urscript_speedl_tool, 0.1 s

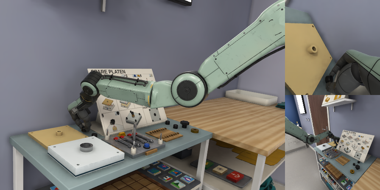R -216 350 981, 22 91 36, -79 -5 61, 8, tips 19 36 148, 22 72 150, 8 54 76, -13 52 67. Base. Camera 377, 2 19 98, 100 -9 0

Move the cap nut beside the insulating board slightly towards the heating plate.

speedl(in_tool([-0.001, 0.002, 0.009, 0.00, 0.00, 0.00]), a=5)
rq_move(255)
set_thumb([-0.005, -0.045, 0.010])
set_index([-0.011, 0.042, 0.014])
set_middle([0.000, 0.000, 0.000])
set_ring([0.000, 0.000, 0.000])
set_base([0.000, 0.000, 0.00])
